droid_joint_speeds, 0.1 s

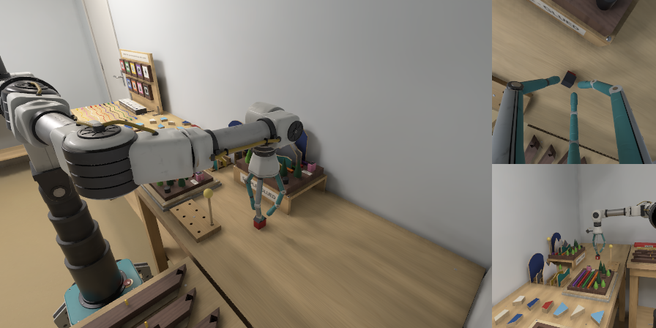R joints 77 86 -79 82 -91 87 -93, 445 -579 62, 0 0 -100, -2 -100 0, 34, tips 0 -40 200, 14 8 200, -13 8 200. Torso joints 378. Base. Camera 31 -996 554, 56 67 -48, 76 -65 -2

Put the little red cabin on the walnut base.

[-0.08, -0.01, -0.05, -0.01, 0.01, -0.13, -0.04, 0.81, 0.000, 0.000, 0.000, 0.000, 0.000, 0.000, 0.000, 0.000, 0.000, 0.000, 0.000, 0.000, 0.00]
